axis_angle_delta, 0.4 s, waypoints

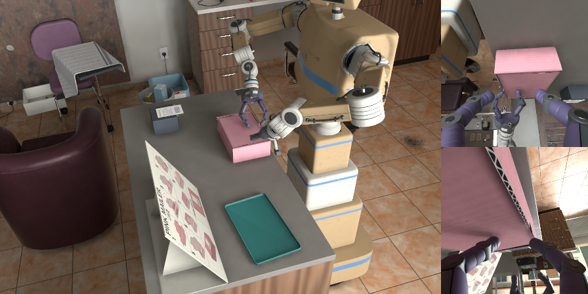R 344 23 968, 15 73 -67, -94 31 13, 40, tips 0 -28 145, 0 28 147. L 364 202 1028, -1 -71 -70, 100 -1 0, 56, tips 0 37 146, 0 -36 146. Base. Camera 779 1359 1924, -17 -78 -61, -97 25 -5

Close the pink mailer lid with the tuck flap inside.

right position: -0.5 -0.7 3.1; rotation: -0.19 0.98 -0.06 0.8; gripper: 4.4; thumb: 0.0 -0.2 0.1; index: 0.0 0.1 0.0
left position: 0.0 0.0 0.0; gripper: 5.6; thumb: 0.0 0.0 0.0; index: 0.0 0.0 0.0
base: 0.0 0.0 0.0
